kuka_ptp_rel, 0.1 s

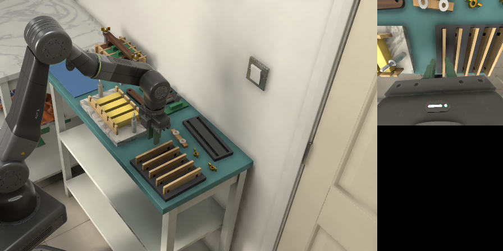R joints 21 32 86 0 62 -10, 485 -231 86, 0 1 -100, -20 -98 -1, 24. Torso joints 399. Base. Camera -471 -981 1234, 63 40 -66, 59 -80 7

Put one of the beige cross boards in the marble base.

PTP_REL {A1 0.45, A2 0.14, A3 0.07, A4 0.18, A5 -0.18, A6 0.45}
